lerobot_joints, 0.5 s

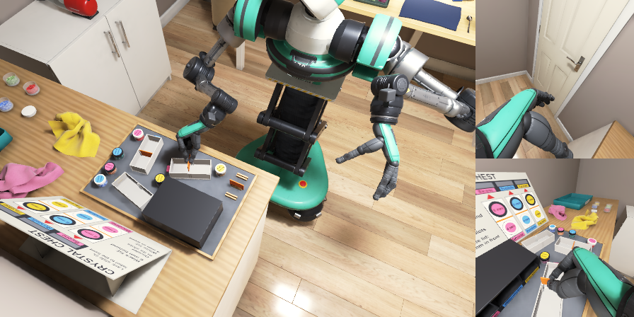R joints 37 32 -35 121 -2 -108 116, 540 -201 86, 54 19 -82, 29 -96 -3, 0, tips 15 38 125, 17 50 125, 6 44 64, -10 42 58, -22 41 52. L joints 70 74 -36 133 53 -97 134, 499 280 294, 66 -37 -65, -36 -92 17, 96, tips 15 12 123, 21 -106 124, 4 -106 125, -13 -107 122, -28 -104 102. Torso joints 238. Base. Camera 960 190 976, -47 -24 -85, -45 89 0
{"right_j1.pos": 37.0, "right_j2.pos": 32.1, "right_j3.pos": -35.1, "right_j4.pos": 120.9, "right_j5.pos": -1.7, "right_j6.pos": -107.6, "right_j7.pos": 116.2, "right_grip.pos": 0, "right_thumb_x.pos": 15.2, "right_thumb_y.pos": 37.7, "right_thumb_z.pos": 124.8, "right_index_x.pos": 16.8, "right_index_y.pos": 50.3, "right_index_z.pos": 125.2, "right_middle_x.pos": 6.4, "right_middle_y.pos": 44.4, "right_middle_z.pos": 64.2, "right_ring_x.pos": -10.4, "right_ring_y.pos": 41.5, "right_ring_z.pos": 57.9, "right_little_x.pos": -21.7, "right_little_y.pos": 41.0, "right_little_z.pos": 52.3, "left_j1.pos": 70.5, "left_j2.pos": 73.5, "left_j3.pos": -36.2, "left_j4.pos": 133.0, "left_j5.pos": 53.4, "left_j6.pos": -96.6, "left_j7.pos": 133.9, "left_grip.pos": 100, "left_thumb_x.pos": 15.0, "left_thumb_y.pos": 12.0, "left_thumb_z.pos": 123.1, "left_index_x.pos": 21.1, "left_index_y.pos": -105.7, "left_index_z.pos": 124.2, "left_middle_x.pos": 4.0, "left_middle_y.pos": -106.2, "left_middle_z.pos": 125.3, "left_ring_x.pos": -12.6, "left_ring_y.pos": -106.9, "left_ring_z.pos": 121.5, "left_little_x.pos": -28.2, "left_little_y.pos": -104.4, "left_little_z.pos": 102.2, "t1.pos": 237.7, "forward.pos": 0.0, "left.pos": 0.0, "turn_left.pos": 0.0}

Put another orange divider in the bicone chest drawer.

{"right_j1.pos": 35.7, "right_j2.pos": 32.0, "right_j3.pos": -34.8, "right_j4.pos": 120.4, "right_j5.pos": -1.6, "right_j6.pos": -106.1, "right_j7.pos": 116.9, "right_grip.pos": 0, "right_thumb_x.pos": 16.8, "right_thumb_y.pos": 47.8, "right_thumb_z.pos": 121.8, "right_index_x.pos": 16.9, "right_index_y.pos": 47.3, "right_index_z.pos": 123.2, "right_middle_x.pos": 6.4, "right_middle_y.pos": 44.4, "right_middle_z.pos": 64.1, "right_ring_x.pos": -10.6, "right_ring_y.pos": 41.7, "right_ring_z.pos": 57.8, "right_little_x.pos": -21.1, "right_little_y.pos": 40.2, "right_little_z.pos": 52.9, "left_j1.pos": 70.5, "left_j2.pos": 73.5, "left_j3.pos": -36.2, "left_j4.pos": 133.0, "left_j5.pos": 53.4, "left_j6.pos": -96.6, "left_j7.pos": 133.9, "left_grip.pos": 100, "left_thumb_x.pos": 15.0, "left_thumb_y.pos": 11.9, "left_thumb_z.pos": 123.1, "left_index_x.pos": 21.1, "left_index_y.pos": -105.6, "left_index_z.pos": 124.3, "left_middle_x.pos": 4.0, "left_middle_y.pos": -106.2, "left_middle_z.pos": 125.3, "left_ring_x.pos": -12.6, "left_ring_y.pos": -106.9, "left_ring_z.pos": 121.5, "left_little_x.pos": -28.2, "left_little_y.pos": -104.4, "left_little_z.pos": 102.2, "t1.pos": 237.7, "forward.pos": 0.0, "left.pos": 0.0, "turn_left.pos": 0.0}
